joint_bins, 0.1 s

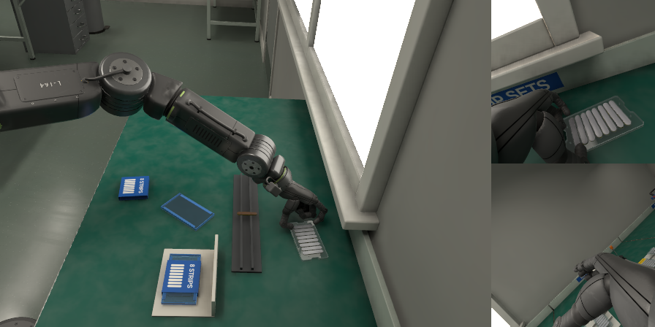R joints 45 43 -32 121 82 -37 74, 486 -30 322, -15 98 -10, 98 16 8, 81, tips 13 -10 103, 18 89 104, 3 90 105, -11 90 102, -24 88 86. L joints 88 94 -121 58 100 -21 44, 354 780 6, 32 -11 -94, -34 -94 -1, 30, tips 13 -10 91, 13 -69 91, 5 -37 62, -8 -34 54, -18 -33 48. Torso joints 651. Base. Camera 740 303 630, -63 49 -61, 58 81 5

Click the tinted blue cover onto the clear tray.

128 128 128 128 128 128 128 255 128 128 128 128 128 128 128 128 128 128 128 128 128 128 128 129 130 132 130 123 124 129 97 128 128 128 128 128 128 128 128 128 128 128 128 128 128 128 128 128 128 128
